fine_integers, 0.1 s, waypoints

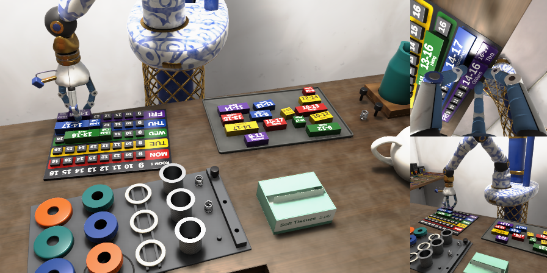R 419 -205 35, 9 0 -100, -98 -17 -9, 30, tips 0 -32 147, 16 10 147, -16 10 147. Base. Camera 1272 171 706, -75 -2 -66, -4 100 1
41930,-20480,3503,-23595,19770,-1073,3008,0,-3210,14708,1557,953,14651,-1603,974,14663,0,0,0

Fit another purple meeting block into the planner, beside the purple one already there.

41942,-20472,3509,-23593,19768,-1074,4631,0,-4353,14605,2157,1303,14601,-2203,1325,14613,35,28,0
